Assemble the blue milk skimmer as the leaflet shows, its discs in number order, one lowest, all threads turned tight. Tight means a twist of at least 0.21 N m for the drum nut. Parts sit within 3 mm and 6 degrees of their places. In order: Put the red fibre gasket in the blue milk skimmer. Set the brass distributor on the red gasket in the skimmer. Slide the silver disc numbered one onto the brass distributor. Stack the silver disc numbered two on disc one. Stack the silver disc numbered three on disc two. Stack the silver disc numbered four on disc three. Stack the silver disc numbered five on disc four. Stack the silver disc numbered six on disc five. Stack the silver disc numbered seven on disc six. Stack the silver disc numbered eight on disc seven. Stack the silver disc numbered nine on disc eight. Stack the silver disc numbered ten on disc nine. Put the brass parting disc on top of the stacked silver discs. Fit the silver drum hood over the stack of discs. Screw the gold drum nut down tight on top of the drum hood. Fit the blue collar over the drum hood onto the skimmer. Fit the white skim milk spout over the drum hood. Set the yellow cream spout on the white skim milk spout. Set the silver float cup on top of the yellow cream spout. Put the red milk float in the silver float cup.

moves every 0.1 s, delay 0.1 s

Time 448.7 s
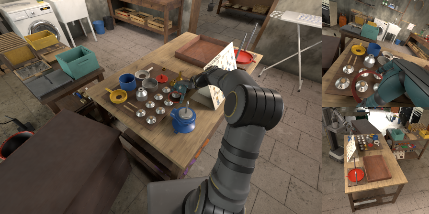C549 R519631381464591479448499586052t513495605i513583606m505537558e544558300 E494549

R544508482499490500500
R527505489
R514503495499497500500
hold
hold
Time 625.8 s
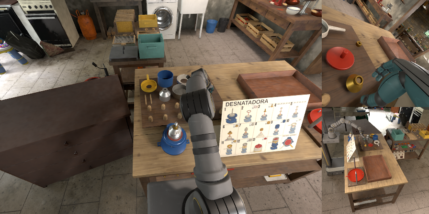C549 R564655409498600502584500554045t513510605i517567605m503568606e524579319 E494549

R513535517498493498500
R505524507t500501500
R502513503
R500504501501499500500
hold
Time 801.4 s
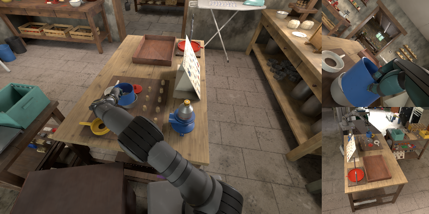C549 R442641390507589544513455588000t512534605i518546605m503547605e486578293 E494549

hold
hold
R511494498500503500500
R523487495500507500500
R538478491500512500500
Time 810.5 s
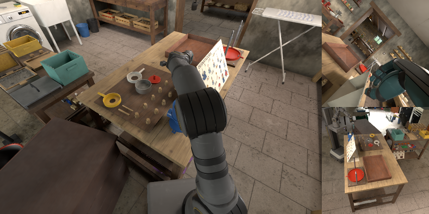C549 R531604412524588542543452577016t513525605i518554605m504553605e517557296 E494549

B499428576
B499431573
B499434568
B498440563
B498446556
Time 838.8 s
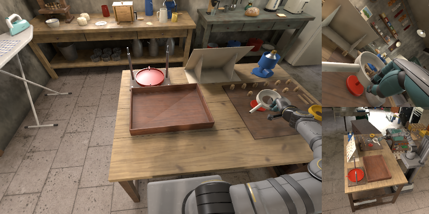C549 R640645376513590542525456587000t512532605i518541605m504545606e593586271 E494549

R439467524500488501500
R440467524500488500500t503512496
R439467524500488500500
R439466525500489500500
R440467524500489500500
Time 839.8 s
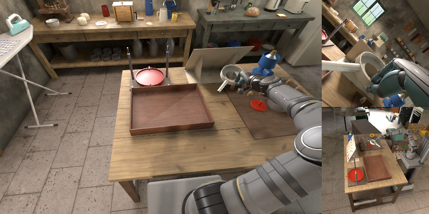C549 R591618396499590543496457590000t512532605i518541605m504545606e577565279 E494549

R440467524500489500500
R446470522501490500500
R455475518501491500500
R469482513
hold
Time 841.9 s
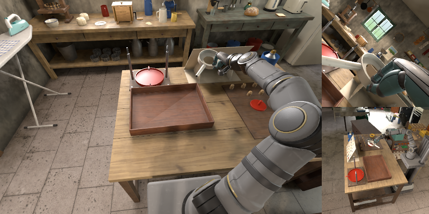C549 R564604407490590542480457588000t513533605i518542606m504545606e566560287 E494549

B484525470
B480531462
B476537455
B473543449
B470548443
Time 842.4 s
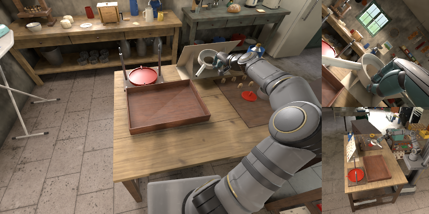C549 R564604407490590542480457588000t513533605i518542606m504545606e566560288 E494549

B468552438
B466556433
B464560429
Rt502512496i499496498 B463563425
B462564423
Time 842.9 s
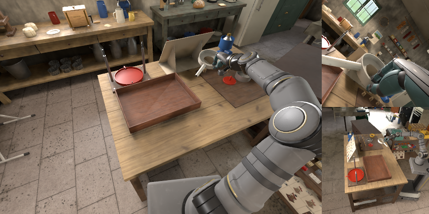C549 R564604407490590542480456588000t513533605i518543606m504545606e566560288 E494549

B461566422
B460566421
B460566421
B461565422
B462564425
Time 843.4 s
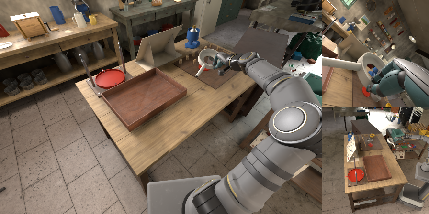C549 R564603407490590543480456588000t513532605i517542605m504544605e566560288 E494549

B463562427
B465559430
B467555435
B469550440
B471545445
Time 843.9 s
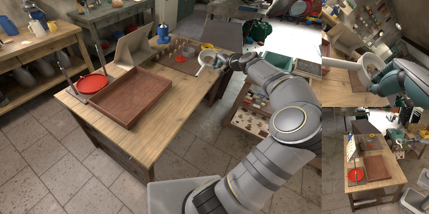C549 R564603407490590543480456588000t513532605i517542605m504544605e566560288 E494549

B474540451
B478535458
B482529465
B486523473
B489516481
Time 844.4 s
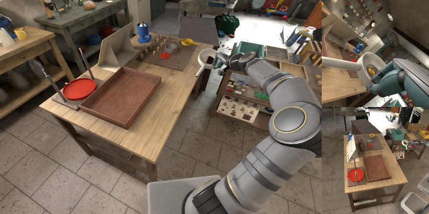C549 R564603407491590543480456588000t513532605i517542605m504544605e567560288 E494549

Rt502513495i500498499m500497498 B494509489
B497504495
B499503498
B499505498
B499509496
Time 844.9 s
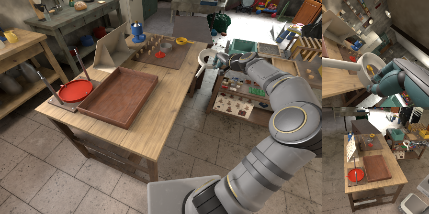C549 R564604407490590542480456588000t513533605i518542605m503544605e566560288 E494549

B498513494
B498516493
B497520491
B496523489
B495527487
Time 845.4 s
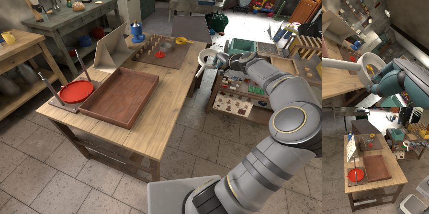C549 R564603407490590542480456588000t513533605i518542605m503544605e566560288 E494549

B495530486
B495534485
B495537483
B494540482
B493543480
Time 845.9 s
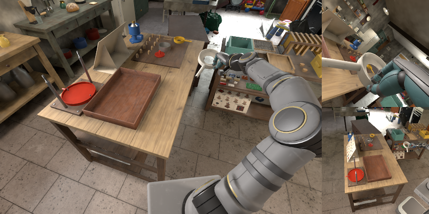C549 R564603407490590542480456588000t513533605i518542605m503544605e566560288 E494549

B493546479
B493549477
B493552476
B492555475
B491557474
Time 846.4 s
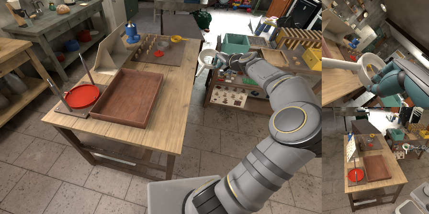C549 R564603407490590542480456588000t513533605i518542605m503544605e566560288 E494549

B491560472
B491562471
B491564470
B491566470
B490569469
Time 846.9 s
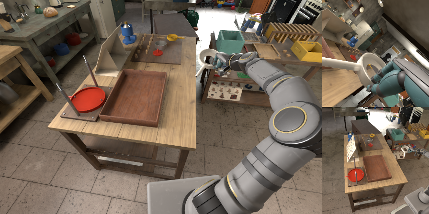C549 R564603407490590543480456588000t513533605i518542605m503545605e566560288 E494549

B490571468
B490572466
B490574466
B490575465
B489577465
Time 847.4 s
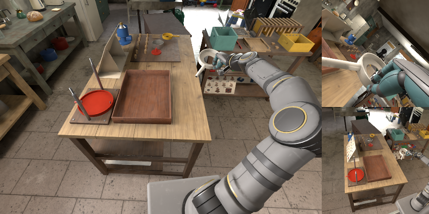C549 R564603407490590543480456588000t513533605i518542605m503545605e566560288 E494549

B489578464
B489579464
B490579463
B489580463
B489581463
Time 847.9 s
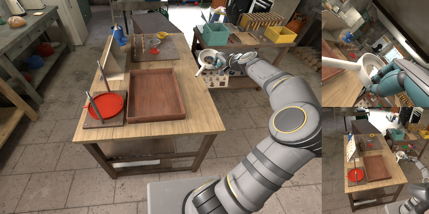C549 R564603407490590543480456588000t513533605i518542606m503545605e566560288 E494549

B489581463
B489581463
B489582462
B489582462
B489581463
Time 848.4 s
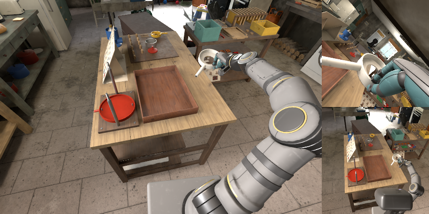C549 R564603407490590543480456588000t513533605i518543606m503545605e566560288 E494549

B489580463
B489580463
B489580464
Rt501512495i500496498m500497499 B489579464
B490577464
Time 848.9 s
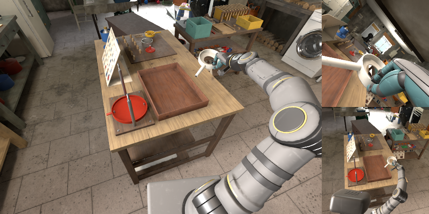C549 R564603407490590543480456588000t513533605i518543606m503545605e566560288 E494549

B490576465
B490575466
B490573466
B490571467
B490570468
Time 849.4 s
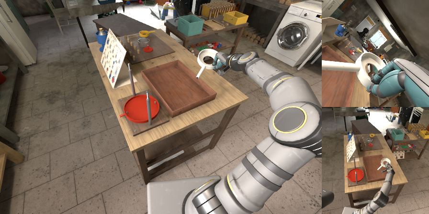C549 R564603407491590543480456588000t512532604i518542605m503545605e567560288 E494549

B490568469
B491566469
B491564470
B491562472
B491559473
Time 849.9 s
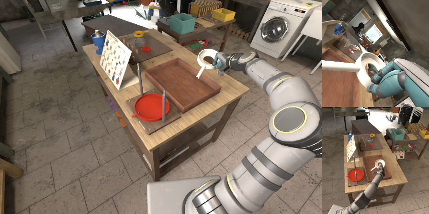C549 R564603407491590543480456588000t512532604i518542605m503545605e566560288 E494549

B492556474
B492553475
B492551477
B493548478
B493545479
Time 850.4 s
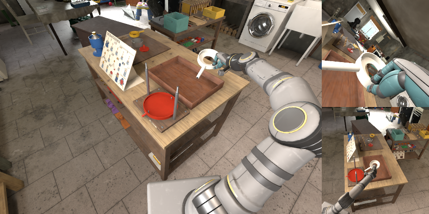C549 R564603407491590543480456588000t512532604i518542605m503545605e566560288 E494549

B494542480
B494539482
B495536484
B495533485
B495529487
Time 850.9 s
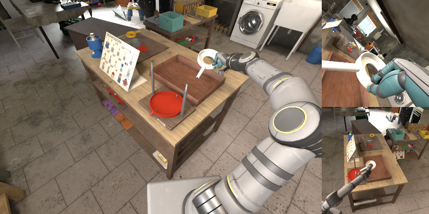C549 R564603407491590543480456588000t512532604i518542605m503545605e566560288 E494549

B496526488
B496522490
B497519491
B497515493
B498512494
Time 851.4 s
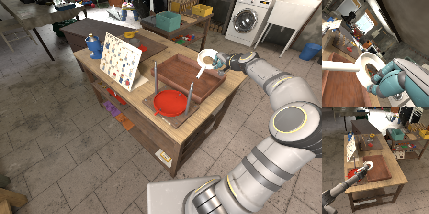C549 R564603407491590543480456588000t512532604i518541605m503545605e567560288 E494549

Rt503513496 B499508496
B500505498
hold
B500503499
B501506498
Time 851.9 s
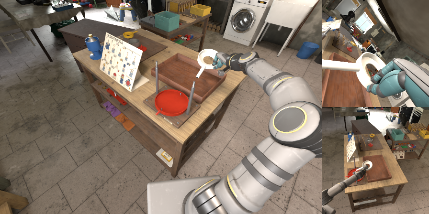C549 R564603407491590542480456588000t513533605i518542605m503545606e566560288 E494549

B503510496
B504513495
B504517494
B505521492
B506524491
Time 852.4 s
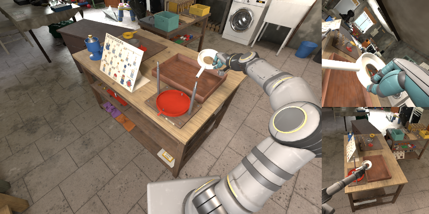C549 R564604407490590542480456588000t513533605i518542605m503545606e566560288 E494549

B508527490
B508531488
B509535487
B510538486
B511541485
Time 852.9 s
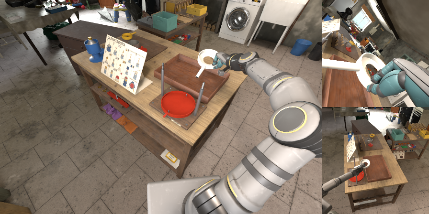C549 R564603407490590542480456588000t513533605i518542606m503545606e566560288 E494549

B512544483
B513547482
B514550481
B514552480
B515555479
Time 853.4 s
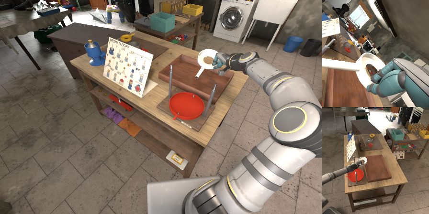C549 R564603407490590543480456588000t513533605i518542606m503545606e566560288 E494549

B516558479
B517560478
B517562477
B518565475
B518567475
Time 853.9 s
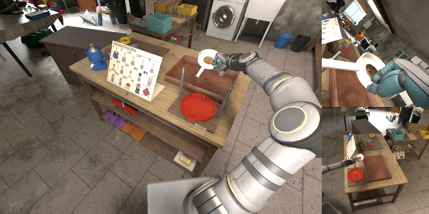C549 R564603407490590543480456588000t513533605i518542606m503545606e566560288 E494549

B519569474
B520570473
B520572473
B520573473
B521574472
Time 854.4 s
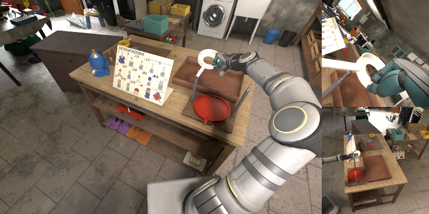C549 R564603407490590543480456588000t513533605i518542606m503545606e566560288 E494549

B522576471
B522577471
Ri499495498m501496498 B522578471
B522578471
B522578470
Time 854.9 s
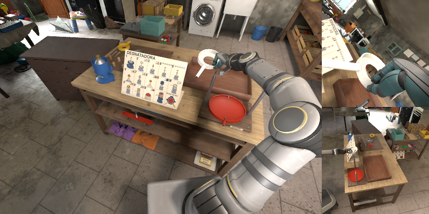C549 R564603407491590543480456588000t513533605i518542606m503545606e566560288 E494549

B522578470
B522579470
B522579470
B522579470
B522578471
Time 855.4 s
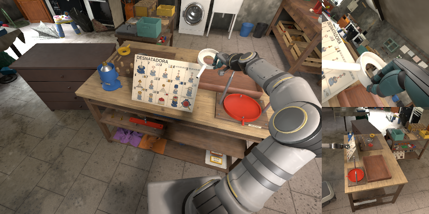C549 R564603407491590543480456588000t513533605i518542605m504545605e566560288 E494549

B522578471
B522577471
B522576471
B521575472
Ri499497498 B521574472
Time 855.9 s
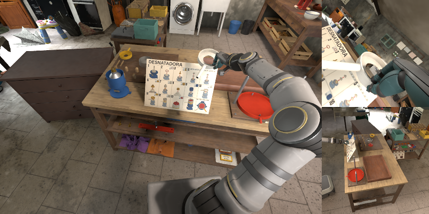C549 R564603407491590543480456588000t513533605i518542605m504545605e566560288 E494549

B520573472
B520571473
B519570474
B519568475
B518566475
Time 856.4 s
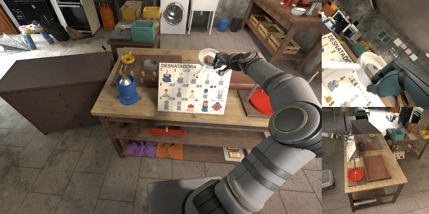C549 R564603407491590543480456588000t513533605i517542605m504545605e566560288 E494549

B518564476
B517561477
B517559478
B516557478
B515554479
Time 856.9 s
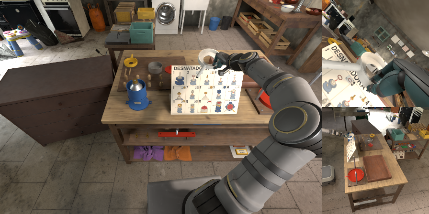C549 R564603407491590543480456588000t512533605i517542605m504545605e566560288 E494549

B514551481
B513548482
B512546483
B511543484
B510540485
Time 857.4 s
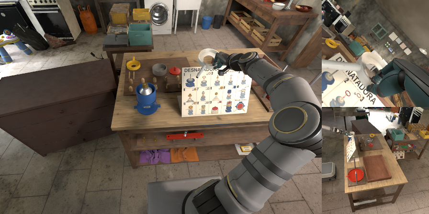C549 R564603407491590542480456588000t512533605i517542605m504545605e566560288 E494549

B510536486
B509533488
B508530489
B507526490
B506522491
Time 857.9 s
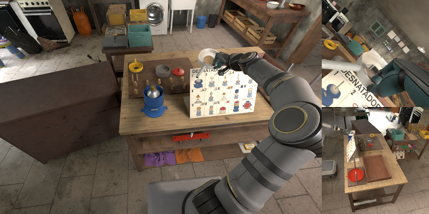C549 R564603407491590542480457588000t512533605i517542605m504545605e566560288 E494549

Ri500498499 B505519493
B504516494
B503512495
B502508497
B501505499
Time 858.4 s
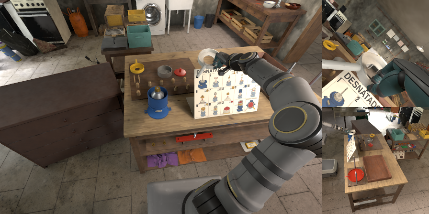C549 R564603407491590542480456588000t513533605i517542605m504545605e567560288 E494549

hold
hold
hold
R487499500498500498500
R472499499495500496500
